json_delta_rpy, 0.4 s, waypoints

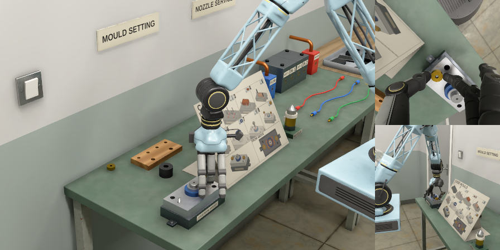R 478 371 92, 1 0 -100, -80 60 -1, 26, tips 0 -27 176, 30 103 173, 0 22 178, -30 95 176. Base. Camera -574 1440 1023, 66 -61 -45, -67 -74 2

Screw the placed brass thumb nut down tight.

{"arm": {"position": {"x": -0.2, "y": -0.7, "z": 2.3}, "rotation": {"roll": -0.1, "pitch": -0.1, "yaw": 36.0}, "grip": 0.22, "thumb": {"thumb_x": 0.0, "thumb_y": -2.9, "thumb_z": 0.0}, "index": {"index_x": 0.0, "index_y": 2.6, "index_z": -1.6}, "middle": {"middle_x": 0.0, "middle_y": 4.4, "middle_z": 0.0}, "ring": {"ring_x": 0.0, "ring_y": 4.1, "ring_z": -1.9}}, "base": {"forward": 0.1, "left": 0.0, "turn_left": 0.0}}
